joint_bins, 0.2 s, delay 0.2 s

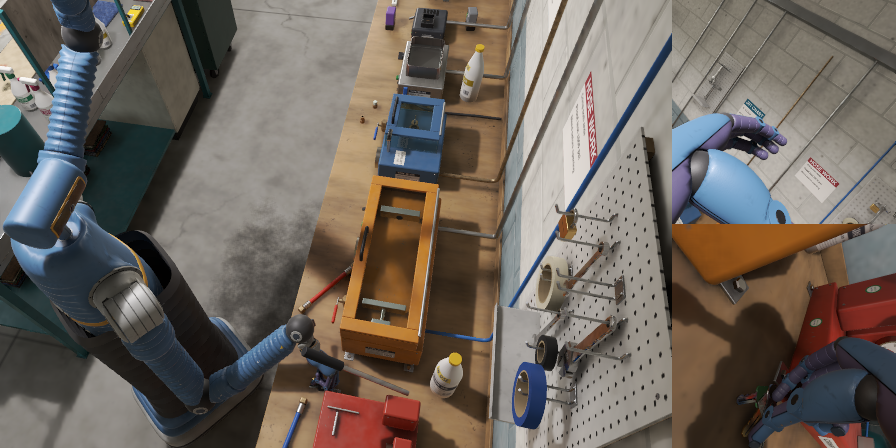R joints -5 10 32 131 -31 -111 11, 317 -626 895, -42 -17 -89, 40 -91 -2, 19, tips 16 16 145, 15 64 142, 6 35 79, -8 31 69. L joints 124 32 -39 89 -92 73 -69, 432 64 2017, 5 -100 -8, -99 -5 -9, 116, tips 15 27 139, 23 -111 142, 6 -111 142, -11 -112 137. Torso joints 474. Camera 90 -1053 2594, 33 43 -84, 75 -66 -4

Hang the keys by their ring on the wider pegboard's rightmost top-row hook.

125 125 131 133 137 134 127 21 128 128 128 128 128 128 129 129 127 128 128 126 128 128 128 128 128 128 128 255 128 128 128 128 128 128 128 128 128 128 128 128 128
